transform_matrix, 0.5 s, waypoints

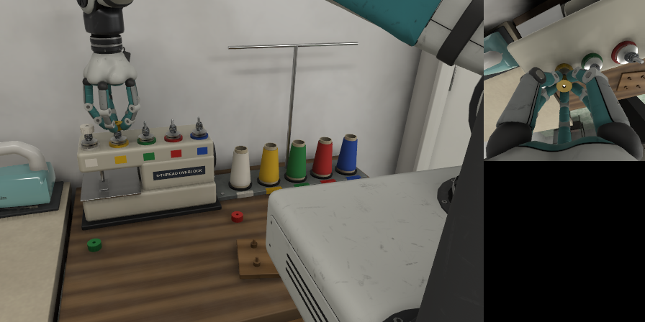R 676 375 228, -1 0 -100, -96 -29 1, 23, tips 0 -19 147, 19 -6 147, 11 16 147, -12 17 148, -19 -6 147. Base. Camera -156 340 524, 86 -26 -44, -28 -96 2
matrix: 0.287 -0.958 -0.006 0.676 -0.958 -0.287 0.001 0.375 -0.003 0.005 -1.000 0.228; gripper: 0.023; thumb: 0.000 -0.019 0.147; index: 0.019 -0.006 0.147; middle: 0.011 0.016 0.147; ring: -0.012 0.017 0.148; little: -0.019 -0.006 0.147
base: 0.000 0.000 0.000

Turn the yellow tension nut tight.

matrix: -0.419 -0.908 0.000 0.677 -0.908 0.419 -0.003 0.375 0.003 -0.001 -1.000 0.228; gripper: 0.006; thumb: 0.000 -0.012 0.144; index: 0.009 -0.002 0.142; middle: 0.005 0.007 0.142; ring: -0.004 0.006 0.142; little: -0.007 -0.002 0.141
